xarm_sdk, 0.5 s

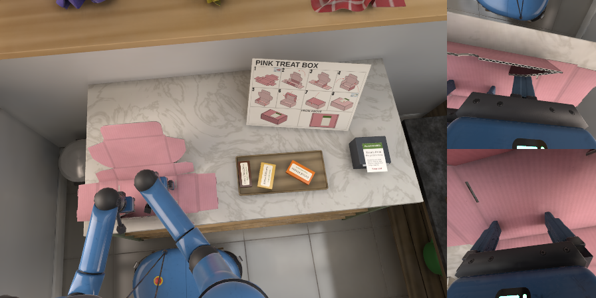R 452 34 16, 11 0 -99, -3 100 0, 93. L 372 147 37, 1 0 -100, -4 100 0, 0. Base. Camera 178 -208 1292, 31 -1 -95, -5 -100 0
right.set_servo_cartesian([452.3, 34.4, 16.0, 179.9, 6.3, -178.3])
right.set_gripper_position(844)
left.set_servo_cartesian([371.6, 147.3, 36.8, -180.0, 0.5, -178.0])
left.set_gripper_position(0)
base.move(0.0, 0.0, 0.0)

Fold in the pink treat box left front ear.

right.set_servo_cartesian([449.7, 32.4, 2.0, 179.7, 6.0, -178.0])
right.set_gripper_position(846)
left.set_servo_cartesian([401.4, 197.4, 103.2, -171.1, 8.9, -176.3])
base.move(-0.1, 0.0, 0.0)
